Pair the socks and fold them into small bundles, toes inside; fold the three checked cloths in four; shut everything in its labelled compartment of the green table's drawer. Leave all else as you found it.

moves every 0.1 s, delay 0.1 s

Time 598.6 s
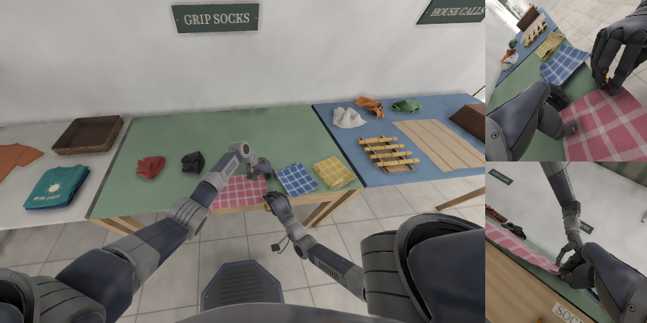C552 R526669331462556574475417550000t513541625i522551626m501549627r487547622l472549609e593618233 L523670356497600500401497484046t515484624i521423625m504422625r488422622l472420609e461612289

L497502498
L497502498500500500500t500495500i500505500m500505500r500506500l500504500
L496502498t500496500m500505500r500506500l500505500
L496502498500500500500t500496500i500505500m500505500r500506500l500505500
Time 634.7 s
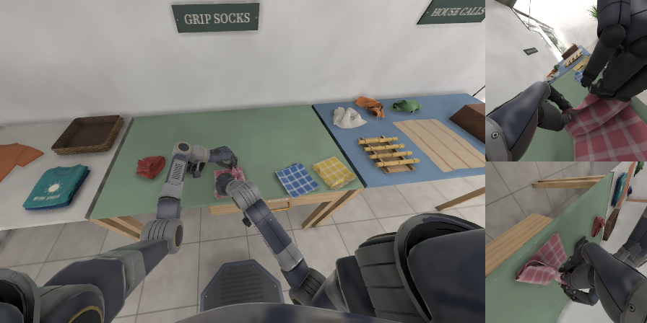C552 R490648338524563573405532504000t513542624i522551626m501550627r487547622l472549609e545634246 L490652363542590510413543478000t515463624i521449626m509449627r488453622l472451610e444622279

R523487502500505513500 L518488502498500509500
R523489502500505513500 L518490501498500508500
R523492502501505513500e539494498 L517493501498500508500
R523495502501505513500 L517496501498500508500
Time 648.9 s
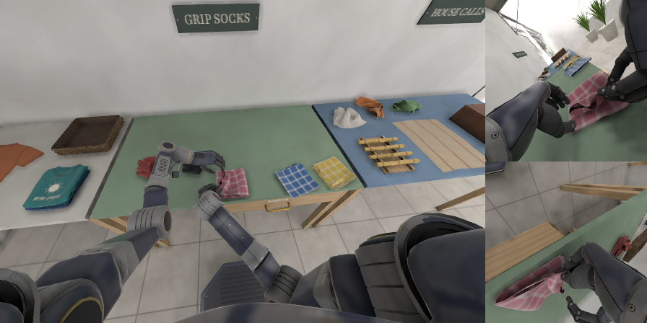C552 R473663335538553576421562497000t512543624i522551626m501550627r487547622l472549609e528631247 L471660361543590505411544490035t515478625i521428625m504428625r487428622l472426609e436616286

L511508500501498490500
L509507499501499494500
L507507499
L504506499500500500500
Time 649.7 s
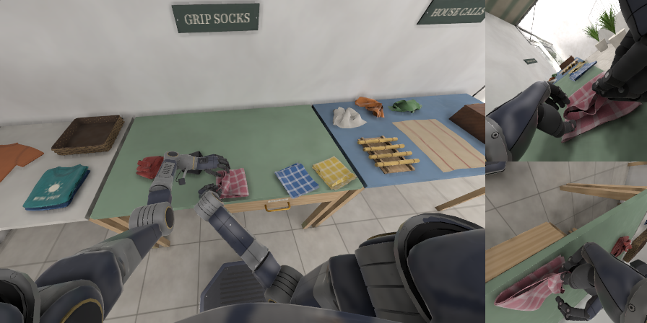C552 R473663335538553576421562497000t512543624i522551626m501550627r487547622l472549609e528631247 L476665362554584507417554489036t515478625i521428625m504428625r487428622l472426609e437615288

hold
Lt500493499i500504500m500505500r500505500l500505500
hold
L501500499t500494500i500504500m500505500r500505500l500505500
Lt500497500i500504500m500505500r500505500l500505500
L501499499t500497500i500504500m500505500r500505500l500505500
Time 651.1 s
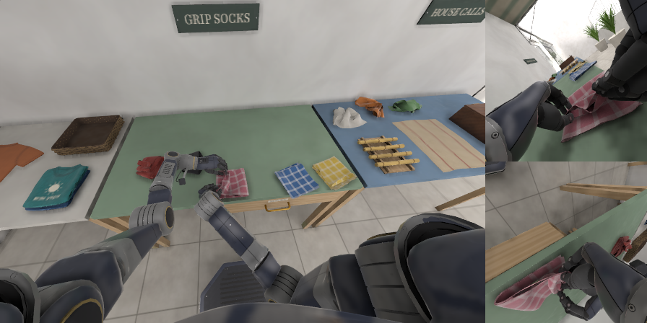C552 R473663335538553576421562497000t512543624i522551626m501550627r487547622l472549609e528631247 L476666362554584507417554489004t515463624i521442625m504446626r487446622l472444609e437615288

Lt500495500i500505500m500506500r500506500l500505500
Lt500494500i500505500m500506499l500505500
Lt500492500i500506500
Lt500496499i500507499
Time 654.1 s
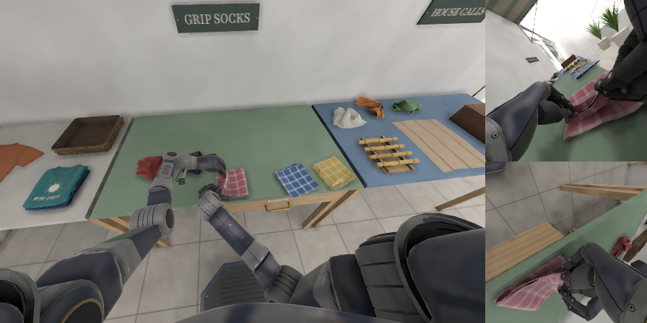C552 R473663335538553576421562497000t512543624i522551626m501550627r487547622l472549609e528631247 L475665363554584509417554486000t516457626i524446627m503452626r487453622l472451609e437615287

L494498501500497500500
L495499502500497499500
L495499502501497499500
L495499502501497499500
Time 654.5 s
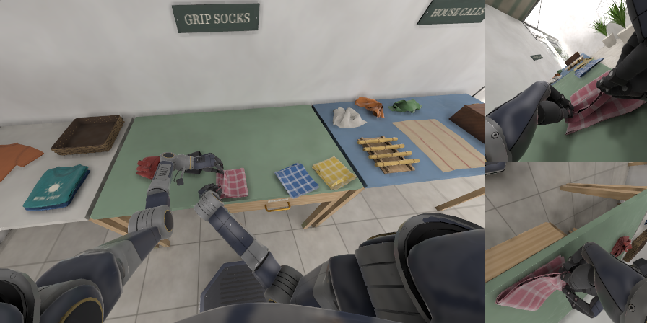C552 R474663335538553576421562497000t512543624i522551626m501550627r487547622l472549609e528631247 L472664364554583511419555481000t516457626i524446627m503452626r487453622l472451609e437617285

L494500502501497499500
L494500502500497499500
L495500502500498499500
L497500502501498499500
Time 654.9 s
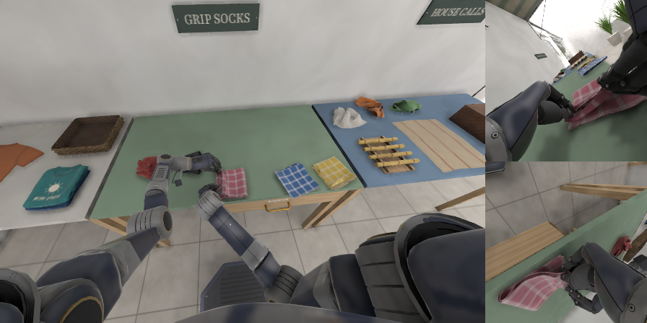C552 R474663335538553576421561497000t512543624i522551626m501550627r487547622l472549609e528631247 L470665365555582514420557478000t516457626i524446627m503452626r487453622l472451609e436617285

hold
hold
hold
R500500497 L499499501
R499500497 L498500501
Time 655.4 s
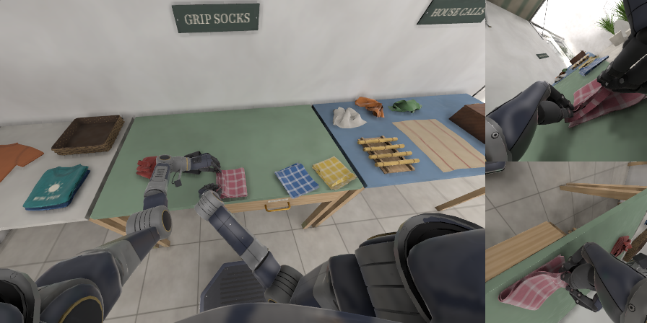C552 R474663335538553576421561497000t512543624i522551626m501550627r487547622l472549609e528631247 L469665365556582515421558478000t516457626i524446627m503452626r487453622l472451609e436617285

R498500497 L496501502
R497501497 L495501502500498501500
R497501497 L495501503
R497501496 L495501503501498500500
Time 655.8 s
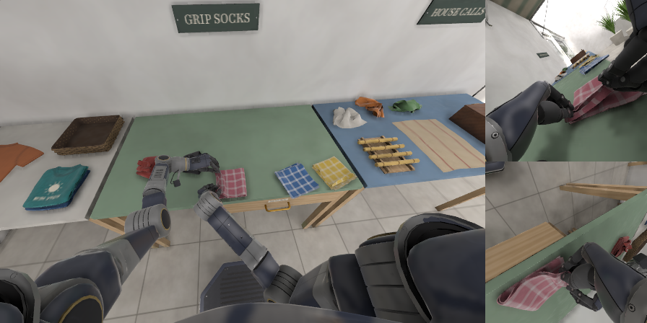C552 R472664335538553576421562497000t512543624i522551626m501550627r487547622l472549609e527630247 L467666366555582515421557476000t516457626i524446627m503452626r487453622l472451609e435616286

R497501496 L494500503
R497501496 L494501502
R497500497 L496501502501499501500
R498500497 L497500502501498501500
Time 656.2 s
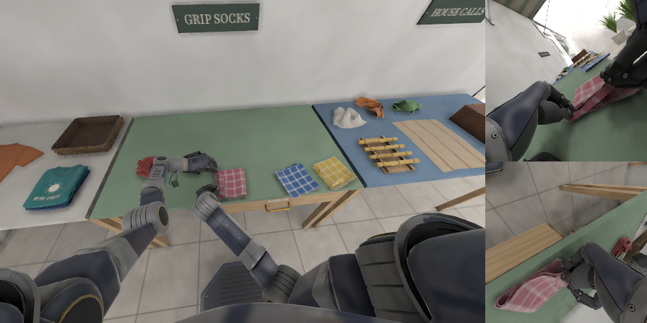C552 R471665335538553576421562497000t512543624i522551626m501551627r487547622l472549609e526630248 L465667366556582516422558476000t516457626i524446627m504454625r487453622l472451609e433615287

L498499502
hold
hold
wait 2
R501499496 L501498502500500504500
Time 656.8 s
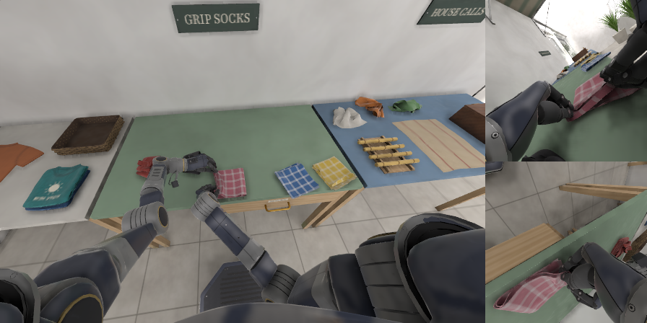C552 R471665335538553576421561497000t512543624i522551626m501551627r487547622l472549609e526630248 L464667367555582516422557475000t516457626i524446627m504454625r487453622l472451609e433615287

R502498496t506526487i498485493m504491494r500502500l499502500 L501497502499500507500t502470486i496518492m501505496r500498500l500497500
R503497497t504508495i499498498m502501497r500510501l499507500 L502497502499500507500t500490495i497505497m500493499r499490501l499492501
R503497497t502490500i499505499m502508498r500514501l499514501 L502498501499499507500t498509498i496492499m500484500r500485501l500483500
R503498497t502485501i499514501m501509498r500516501l500512500 L502498501499499508500t497513499i496489499m501487501r500485500l500486500
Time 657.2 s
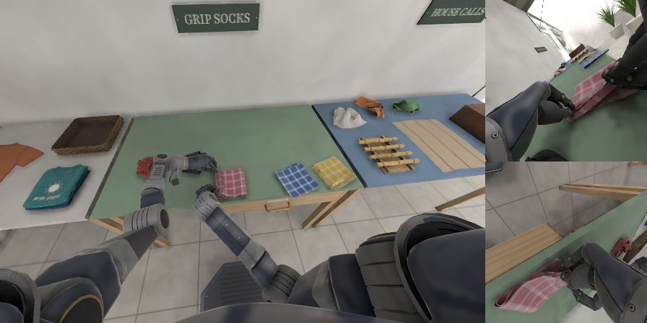C552 R471664335538553576421561497000t513543624i524552626m504553627r487550622l472551609e526630248 L464667367549586514418551474000t518457625i526445627m504453624r487450622l472448610e434616286

R503498497t502484501i498513499m501511498r500510499l501508500 L502497501498500508500t497519500i497489499m501485501r501490499l501492499
R503498498t501491501i499509500m500508500l501506499 L503498499498500507500t498511500i499494499m500492500l501495499
R503498499t500498500i499502499m500503500 L502498499498500507500t500504500i499499500m500496500
Rm500500501
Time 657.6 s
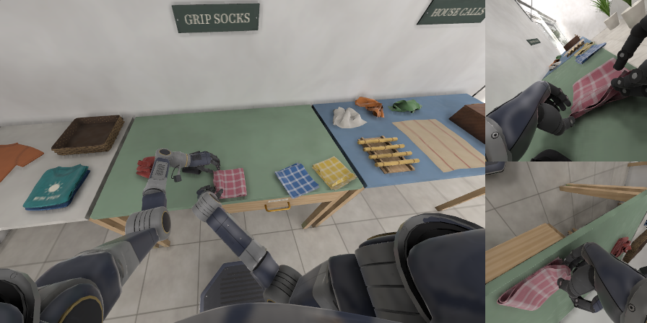C552 R472664334538553576421562497023t515528624i521565625m504565624r487565622l472564609e527630247 L464666368539591512413541472024t515472624i521433625m504434625r488435622l472434609e435617284

Ri500499500 Lt500499500
hold
hold
R499499499500500501500 L500499499500500501500
R498500499500500503500 L498499499500500502500
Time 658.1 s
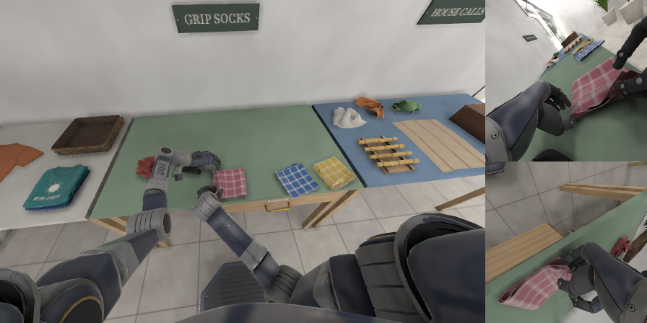C552 R472664334538553576421562497022t515528624i521565625m504565625r487566621l472567609e527631247 L464666367536593511412538472023t515472624i521434626m504434625r488434622l473432609e435617284

R496500499500500504500 L496499498499500503500
R494500498500500504500 L495498497499500503500
R493500497500500505500 L495498497499500503500
R492500497500500506500 L495498496499500503500
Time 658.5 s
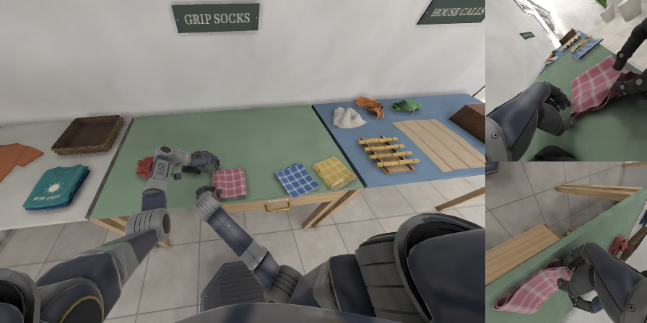C552 R470664334536555576418558497022t515528624i521565625m504565625r487566621l472567609e527631247 L463666367533594510410534471023t515472624i521434626m504434625r488434622l473432609e435617284

R491500498500500506500 L495497496499499503500
R490499498500500507500 L495495495499499504500
R490499497499501507500 L495494494499499504500
R490499497499501507500 L495493494499498503500
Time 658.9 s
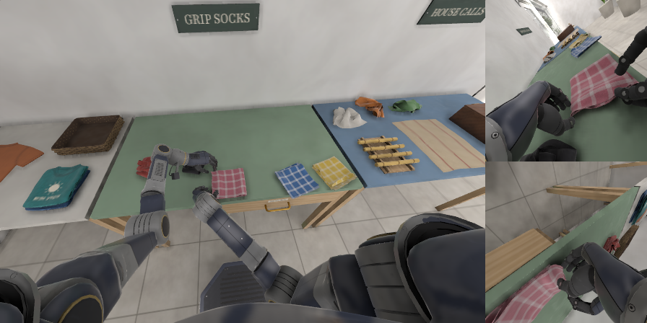C552 R466664334530558576413550497022t515528624i521565625m504565625r487566621l472567609e528631247 L460665366528596509409529470023t515472624i521434626m504434625r488434622l473432609e434619282

R491499497500501508500 L495491494499497503500
R493497497500502507500 L495489492499496503500
R495493496499503506500e495499496 L495486490499495503500
R495487495498504505500e493498496 L495484488499495502500
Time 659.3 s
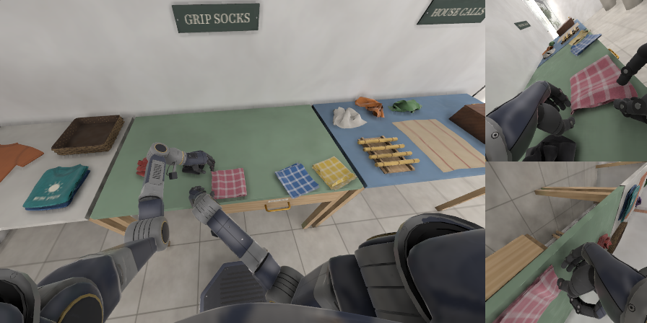C552 R461664333526562574408540498022t515528624i521565625m504565625r487566621l472567609e528631247 L457662363523597509409524466023t515472624i521434626m504434625r488434622l473432609e434621278

R496483494498504505500e494498498 L495481487499494501500
R497481494498503504500 L495479487499494501500
R499483494498503503500 L497481488499496501500e497504491
R501486496499502503500 L498486491499497501500
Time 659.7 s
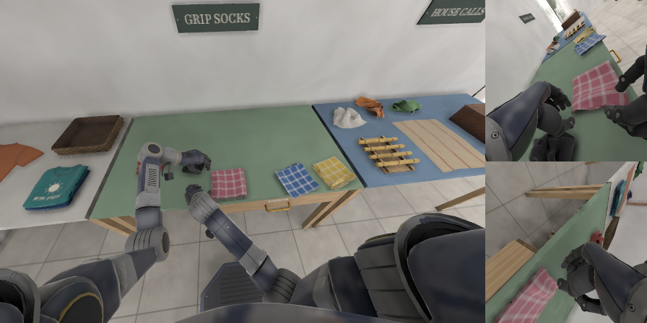C552 R459657330525566571406533502022t515528624i521565625m504565625r487566621l472567609e526630246 L454654358520598509412522458023t515472624i521434626m504434625r488434622l473432609e435625273

R501492498 L499492495
L500497498500499500500
R500500499500501500500
hold
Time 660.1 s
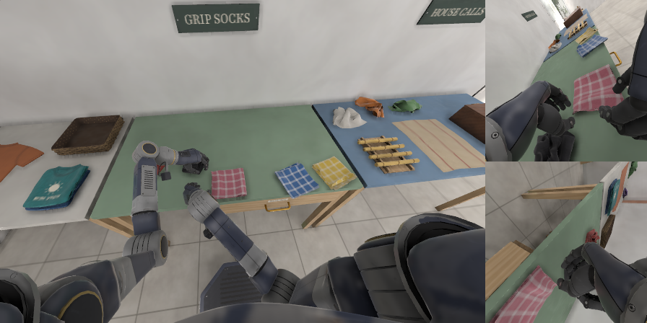C552 R459654330524567570405531504022t515528624i521565625m504565625r487566621l472567609e525630245 L453650356519598509413521455023t515472624i521434626m504434625r488434622l473432609e434626271

R501499499500500500500
hold
hold
B499500500
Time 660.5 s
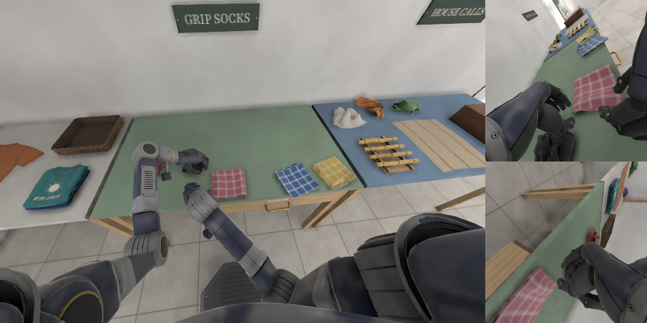C552 R459654330525567570405531504022t515528624i521565625m504565625r487566621l472567609e525630245 L453650356519598509413521454023t515472624i521434626m504434625r488434622l473432609e434626271

B490500500
B475499500
R501498495 B462499500
B457499500
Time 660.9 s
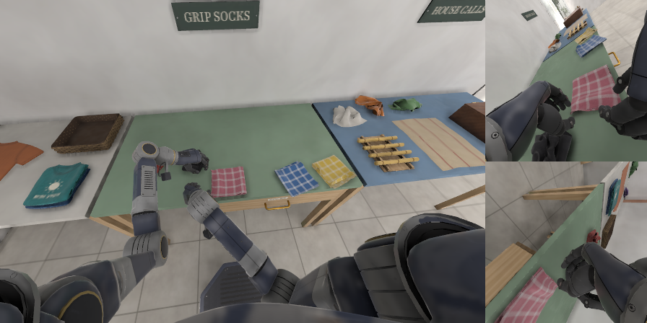C553 R459654328525568569405531504022t515528624i521565625m504565625r487566621l472567609e526630242 L453651354519598509413521454023t515472624i521434626m504434625r488434622l473432609e435626267

B461499499
B474499499
hold
hold
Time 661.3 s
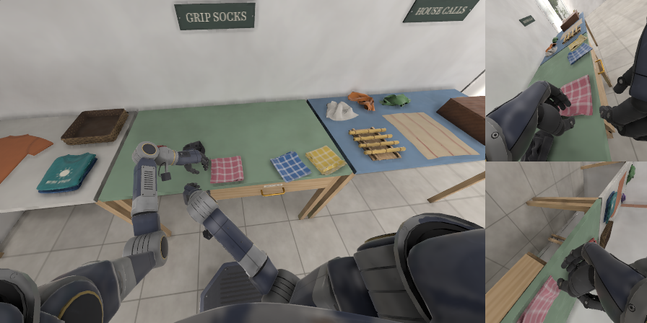C552 R459653331525566570405531504022t515528624i521565625m504565625r487566621l472567609e525630249 L453649357519598510413521455023t515472624i521434626m504434625r488434622l473432609e434626274

hold
hold
hold
hold
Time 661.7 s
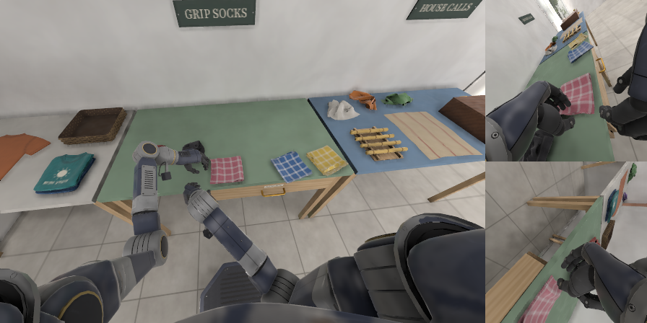C552 R459654329525568569405531504022t515528624i521565625m504565625r487566621l472567609e525630244 L453651355519598509413521454023t515472624i521434626m504434625r488434622l473432609e434625269

hold
hold
hold
hold
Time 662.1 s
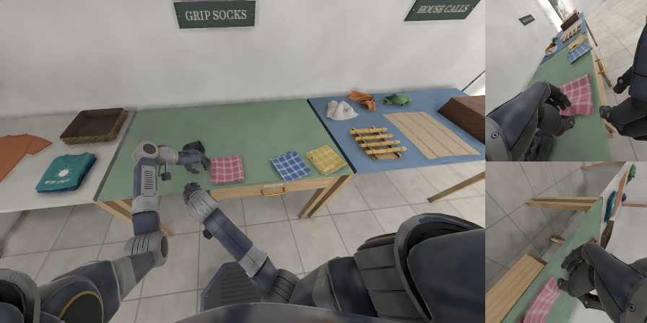C552 R459654330525567570405531504022t515528624i521565625m504565625r487566621l472567609e525630246 L453650356519598509413521454023t515472624i521434626m504434625r488434622l473432609e434626271

R506498497499503502500t500494500i500506500m500506500r500506500l500507500 L499497497500499500500t500507500i500493500m500493500r500493500l500493500
R511496496499506505500 L498496496500498500500t500515500i500485500m500486500r500489500l500485500
R516496496498508508500i500505500 L496495497500496500500m500487500r500489500
R520496497497510510500 L495493497500495500500r500491500
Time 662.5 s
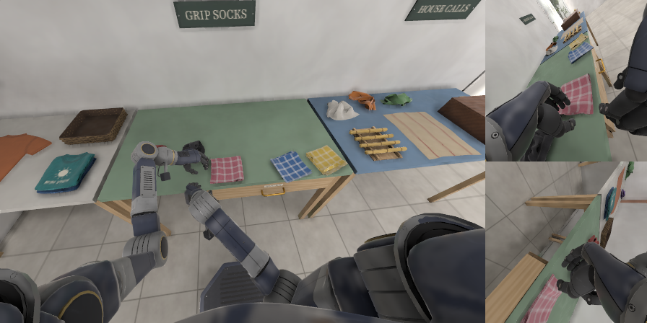C552 R461653329526569568404528508030t515524624i521569625m504570625r487570621l472572609e527630245 L453649355519598510414521453036t515478624i521427626m504428625r488428622l473425609e434626270

R523497496496512510500 L494493496500495500500l500498500
R524497496496513510500 L494493496500495500500
R524497496496513511500 L494493495500495501500
R524497496496513511500 L494493495500494501500
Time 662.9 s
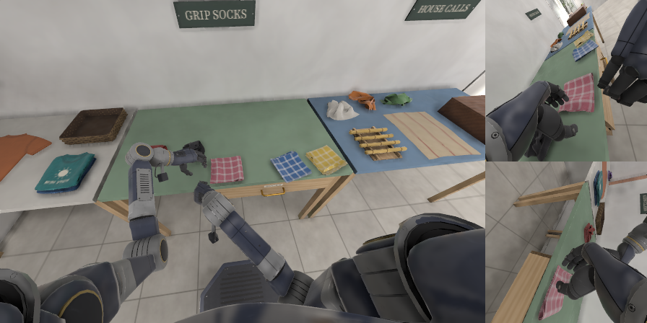C552 R470652327526576560404514524033t515523624i521571625m504571625r487572621l472574609e537633245 L449647354518598511418521447052t515487624i521419626m504420625r488419622l473417609e434627268

R525497497496512511500 L493493496501494500500
R525498498496512510500 L493494496501495500500
R525499498496513510500 L494494495500495500500
R525499498496513511500 L494494495500495500500
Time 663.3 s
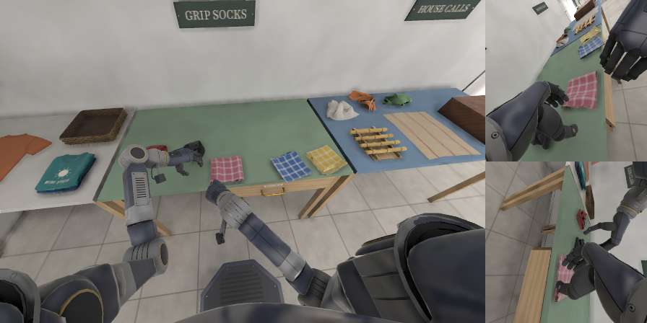C552 R481651326522583550409500541033t515523624i521571625m504571625r487572621l472574609e550634246 L446644353516598513423521440052t515487624i521419626m504420625r488419622l473417609e435628265

R526499498496512511500e531497501 L493494495500495500500
R527499499497512511500e530495499 L493495495500494500500
R527500500499512511500e536492499 L493495495500494500500
R527502499502512511500 L494494495500494500500
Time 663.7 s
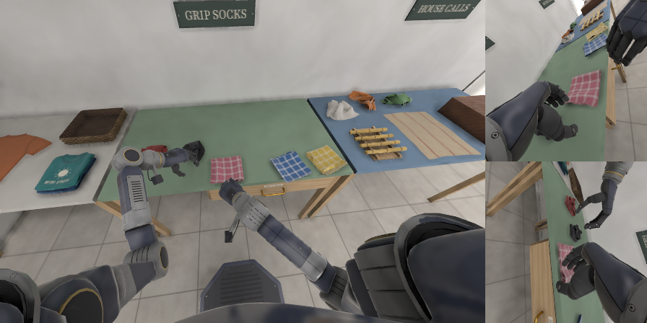C552 R492651325517589542420488558034t515523624i521571625m504571625r487572621l472574609e565632247 L443642351515598514428521434052t515487624i521419626m504420625r488419622l473417609e435629263

R529504499504511512500 L493494495500494500500
R530506499504511512500 L493495495500493500500
R530509499504511512500 L493495494500493500500
R530512500505511512500 L493495494500493500500
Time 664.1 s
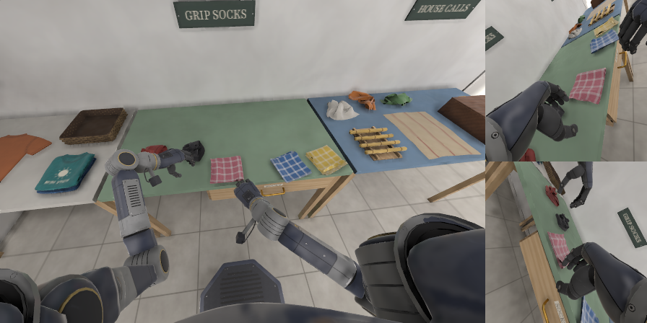C552 R504653325508590544434472570034t515523624i521571625m504571625r487572621l472574609e584626244 L439640349514598516435521427052t515487624i521419626m504420625r488419622l473417609e435630261

R531514500505511512500 L493495494500493500500
R530515499505511512500e509486467 L493496494500493500500
R529516499505511513500e499489464 L493496495500493500500
R527517499505510513500e490493463 L493496495500493500500
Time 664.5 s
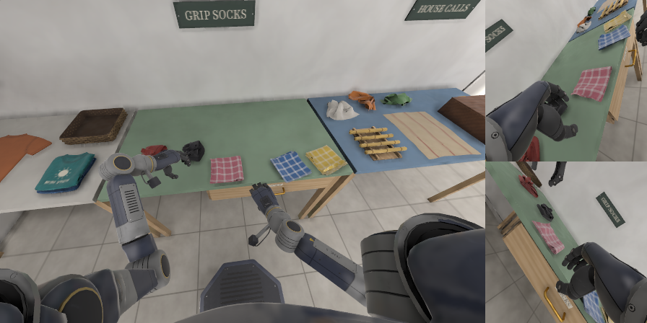C552 R517659325500587550453456576034t515523624i521571625m504571625r487572621l472574609e592618232 L436638347512598517443521420052t515487624i521419626m504420625r488419622l473417609e436631258

R525518499505510512500e489496472 L493497495500493500500
R523520500505511511500e495497487 L492497495500493501500
R521521501509509510500e503499503 L493497495500493500500
R519522502513506508500e509501516 L494497495500492500500
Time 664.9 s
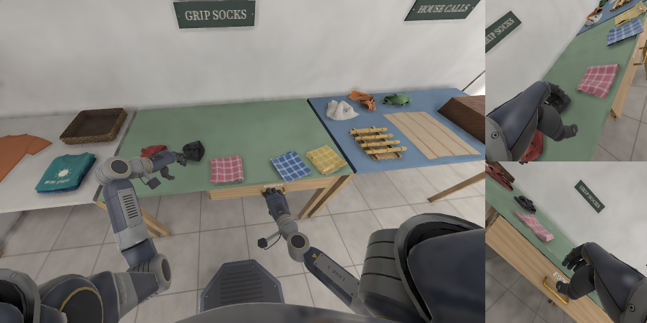C552 R528667326493582557475443578034t515522624i521571625m504571625r487572621l472574609e589616221 L433636346510598518452521415052t515487624i521419626m504420625r488419622l473417609e438632256

R516524504516504506500 L494498495500492500500
R514526507516504506500 L494497495500492500500
R513528509516504505500 L494498495500492500500
R511529509515504504500 L494498496500493500500
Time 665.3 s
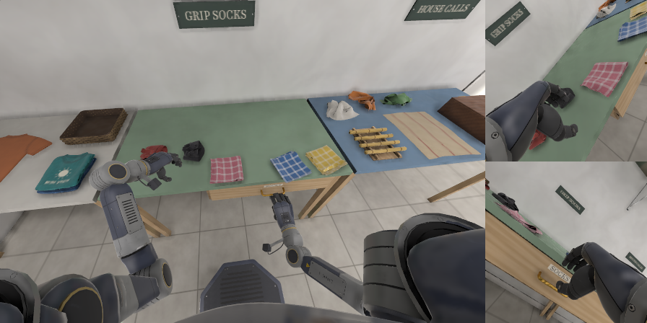C552 R535678328490566574487425565034t515522624i521571625m504571625r487572621l472574609e590619230 L430635344508598519463521409052t515487624i521419626m504420625r488419622l473417609e439632253

R508525507512503504500 L495498496500494500500
R506519505508502503500 L497499497500495500500
R504510502504502501500 L499500498
R502503500
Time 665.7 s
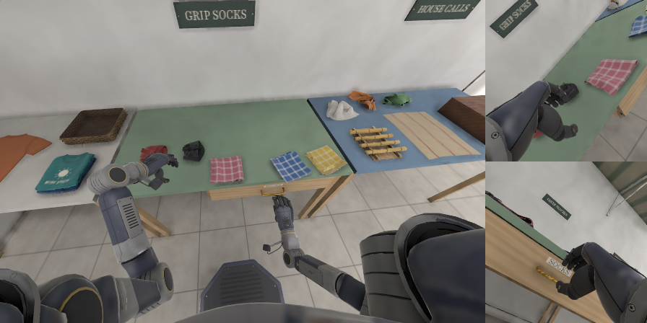C552 R539688332490551586494414550034t515522624i521571625m504571625r487572621l472574609e581626239 L428635342506598520472521406052t515487624i521419626m504420625r488419622l473417609e440633250

hold
hold
R500502504t500503500i500497500m500497500r500497500l500497500
R499504510t500506499m500498499
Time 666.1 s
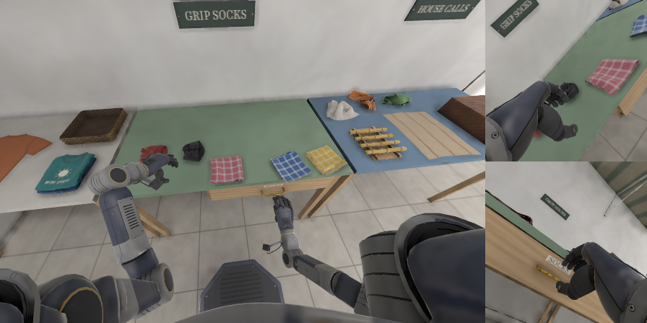C552 R540689333491550586494413550033t515523624i521571625m504571625r487572621l472574609e579627240 L428635342506598520472521406052t515487624i521419626m504420625r488419622l473417609e440633250

R497506515t500502500m500498500
R497508517500499500500t500505499i500497499m500498499
R498508516t500498500i500499500m500501500e488506514
R498507515t500499500i500501500m500500501e488505513
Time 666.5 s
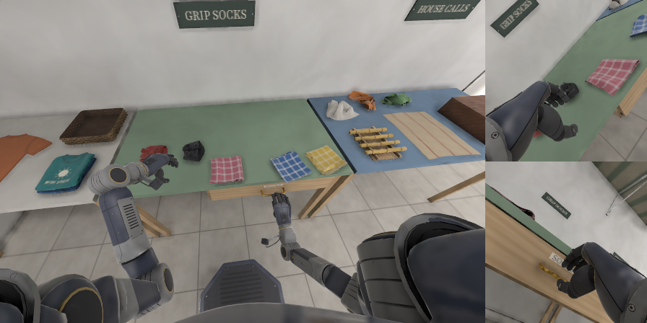C552 R539692340490550586494413550025t515527624i521567625m504568625r487569621l472571609e574629243 L428635342506598520472521406052t515487624i521419626m504420625r488419622l473417609e440633250

R498506514t500498501m500500501
R498505511i500501500
R499505508
R499504506
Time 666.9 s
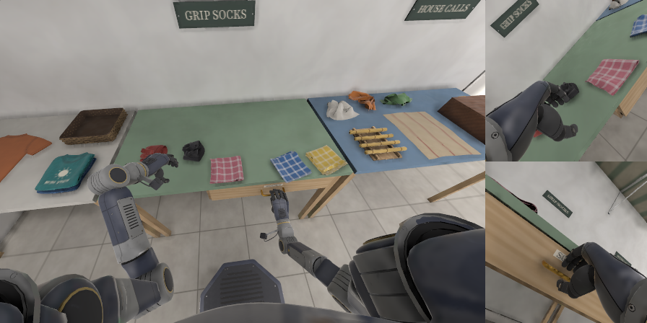C552 R538695345490550586494413550028t515525624i521568625m504568626r487569621l472571609e569632248 L428635342506598520472521406052t515487624i521419626m504420625r488419622l473417609e440633250

R499503504
R500502503
hold
hold
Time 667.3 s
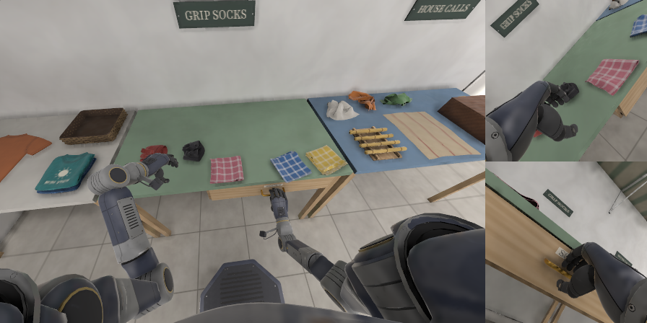C552 R538696347490550586494413550028t515526624i521568625m504568626r487569621l472571609e565632250 L428635342506598520472521406052t515487624i521419626m504420625r488419622l473417609e440633250

hold
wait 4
Rt500505500i500496500m500494500r500495500l500495500
hold
Rt500505500i500496500m500494499r500495500l500495500
